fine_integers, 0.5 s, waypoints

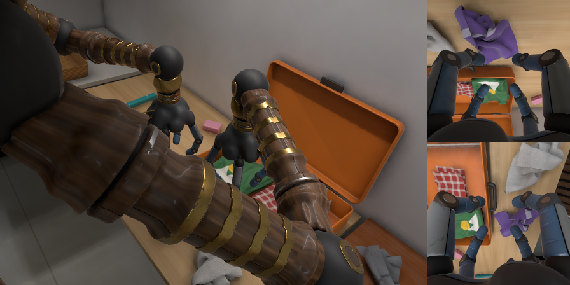R 572 -115 224, 1 0 -100, -69 72 -1, 76, tips 0 -48 179, 48 0 179, 3 47 179, -48 0 179. L 500 86 222, 7 0 -100, -69 73 -5, 76, tips 0 48 179, 48 0 179, -3 -48 179, -48 0 179. Base. Camera 69 -548 850, 54 58 -61, 77 -63 8
57174,-11507,22406,-11683,29078,-118,7593,0,-4812,17901,4780,13,17895,299,4741,17858,-4778,-31,17885,50021,8576,22190,-11398,28619,-421,7631,0,4826,17914,4782,-2,17889,-312,-4766,17871,-4789,-36,17881,0,0,0

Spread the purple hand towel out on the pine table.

52312,-8550,20870,-11827,29056,-12,8887,0,-5457,17902,5437,12,17899,33,5443,17899,-5434,-31,17889,44775,13680,20930,-11753,29107,14,8914,0,5473,17916,5438,-2,17894,-27,-5454,17874,-5458,-35,17884,-7,15,3
